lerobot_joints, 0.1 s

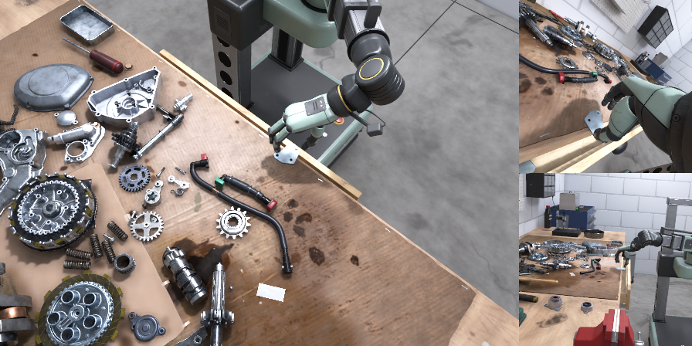R joints 47 99 66 69 -48 -93 81, 320 -507 840, -13 -15 -98, -67 -72 20, 50, tips 15 14 124, 24 79 125, 6 79 126, -10 40 66. Torso joints 423. Camera 541 -900 1535, -29 37 -88, 75 66 3
{"j1.pos": 47.1, "j2.pos": 99.0, "j3.pos": 66.4, "j4.pos": 69.3, "j5.pos": -48.3, "j6.pos": -92.8, "j7.pos": 80.7, "grip.pos": 52, "thumb_x.pos": 14.8, "thumb_y.pos": 14.4, "thumb_z.pos": 124.5, "index_x.pos": 23.9, "index_y.pos": 79.0, "index_z.pos": 125.4, "middle_x.pos": 6.0, "middle_y.pos": 79.0, "middle_z.pos": 125.6, "ring_x.pos": -9.9, "ring_y.pos": 39.9, "ring_z.pos": 66.1, "t1.pos": 423.0}

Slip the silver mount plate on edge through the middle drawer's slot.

{"j1.pos": 43.2, "j2.pos": 96.0, "j3.pos": 53.0, "j4.pos": 55.8, "j5.pos": -57.8, "j6.pos": -88.4, "j7.pos": 81.5, "grip.pos": 52, "thumb_x.pos": 14.7, "thumb_y.pos": 14.5, "thumb_z.pos": 124.5, "index_x.pos": 23.9, "index_y.pos": 79.2, "index_z.pos": 125.4, "middle_x.pos": 5.9, "middle_y.pos": 79.2, "middle_z.pos": 125.6, "ring_x.pos": -10.0, "ring_y.pos": 40.6, "ring_z.pos": 65.6, "t1.pos": 423.0}
